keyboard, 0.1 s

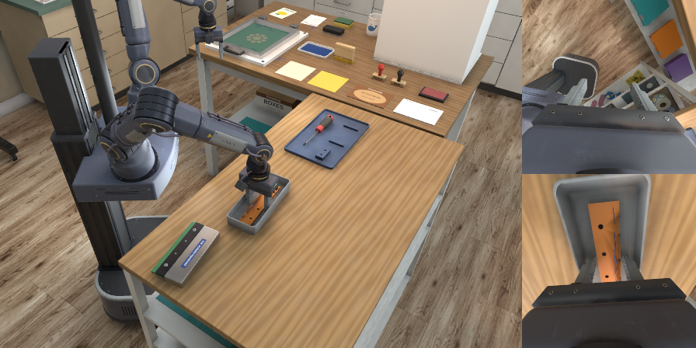R -2 977 964, 0 100 0, -87 0 49, 49. L -207 846 1696, 0 100 1, 98 0 20, 80. Camera 996, 0 66 75, 100 -1 0

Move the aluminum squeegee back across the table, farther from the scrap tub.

R> r4 z7
